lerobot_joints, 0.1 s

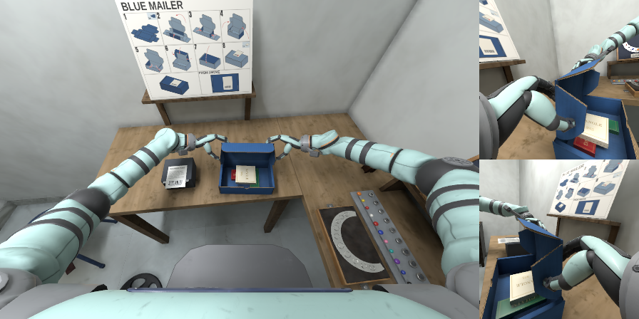R joints 54 51 -76 72 -23 45 103, 496 -122 143, -25 69 -68, 72 60 34, 46, tips 12 10 104, 17 68 105, 3 68 105. L joints 38 33 -39 70 133 -58 -22, 500 63 142, -27 -68 -68, -70 62 -34, 46, tips 12 -10 104, 17 -68 105, 3 -68 105. Torso joints 359. Base. Head 0 52. Camera 83 0 661, 59 0 -81, 0 -100 0
{"right_j1.pos": 53.9, "right_j2.pos": 51.3, "right_j3.pos": -76.2, "right_j4.pos": 72.5, "right_j5.pos": -22.7, "right_j6.pos": 45.3, "right_j7.pos": 102.8, "right_grip.pos": 57, "right_thumb_x.pos": 12.2, "right_thumb_y.pos": 9.5, "right_thumb_z.pos": 104.3, "right_index_x.pos": 17.3, "right_index_y.pos": 68.2, "right_index_z.pos": 105.4, "right_middle_x.pos": 3.5, "right_middle_y.pos": 68.0, "right_middle_z.pos": 105.1, "left_j1.pos": 38.4, "left_j2.pos": 32.9, "left_j3.pos": -39.0, "left_j4.pos": 70.1, "left_j5.pos": 132.6, "left_j6.pos": -57.6, "left_j7.pos": -21.5, "left_grip.pos": 57, "left_thumb_x.pos": 12.1, "left_thumb_y.pos": -9.7, "left_thumb_z.pos": 104.3, "left_index_x.pos": 17.3, "left_index_y.pos": -68.3, "left_index_z.pos": 105.2, "left_middle_x.pos": 3.4, "left_middle_y.pos": -68.1, "left_middle_z.pos": 105.5, "t1.pos": 358.8, "forward.pos": 0.0, "left.pos": 0.0, "turn_left.pos": 0.0, "pan.pos": 0.0, "tilt.pos": 51.9}

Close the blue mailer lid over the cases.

{"right_j1.pos": 51.6, "right_j2.pos": 51.1, "right_j3.pos": -74.0, "right_j4.pos": 73.9, "right_j5.pos": -22.4, "right_j6.pos": 44.3, "right_j7.pos": 99.1, "right_grip.pos": 56, "right_thumb_x.pos": 12.8, "right_thumb_y.pos": 10.3, "right_thumb_z.pos": 104.4, "right_index_x.pos": 17.3, "right_index_y.pos": 68.2, "right_index_z.pos": 105.4, "right_middle_x.pos": 3.6, "right_middle_y.pos": 67.2, "right_middle_z.pos": 104.9, "left_j1.pos": 36.4, "left_j2.pos": 32.2, "left_j3.pos": -37.6, "left_j4.pos": 71.8, "left_j5.pos": 131.9, "left_j6.pos": -56.7, "left_j7.pos": -25.0, "left_grip.pos": 56, "left_thumb_x.pos": 13.2, "left_thumb_y.pos": -10.8, "left_thumb_z.pos": 104.3, "left_index_x.pos": 17.3, "left_index_y.pos": -68.3, "left_index_z.pos": 105.2, "left_middle_x.pos": 3.3, "left_middle_y.pos": -68.4, "left_middle_z.pos": 105.4, "t1.pos": 358.9, "forward.pos": -0.1, "left.pos": 0.0, "turn_left.pos": 0.0, "pan.pos": 0.0, "tilt.pos": 51.9}
